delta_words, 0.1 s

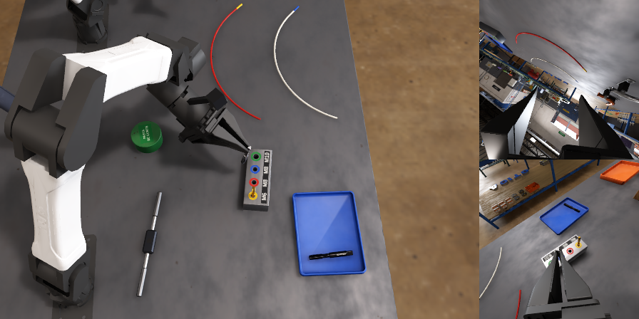R 8 721 396, 68 58 -44, -53 -2 -85, 6. L -114 703 834, 74 55 -39, 21 36 91, 75. Camera 828, 0 89 46, 100 0 0

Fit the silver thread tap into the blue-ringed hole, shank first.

R right 1 down 1 away 1 ccw 1 close 6
